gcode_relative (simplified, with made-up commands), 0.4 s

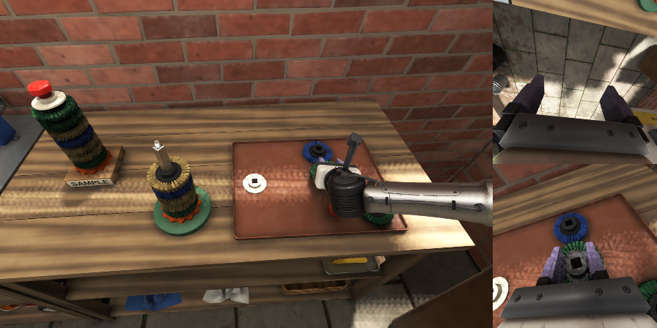R 643 -257 71, 85 -15 -50, -18 -98 0, 37. L 330 400 346, 0 0 -100, 0 -100 0, 94. Camera 237 -5 581, 64 -4 -77, -6 -100 0

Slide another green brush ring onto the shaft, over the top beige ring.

T1 G91 G1 X-7.7 Y49.9 Z73.1 A0.1 B0.0 C5.9 S0.0
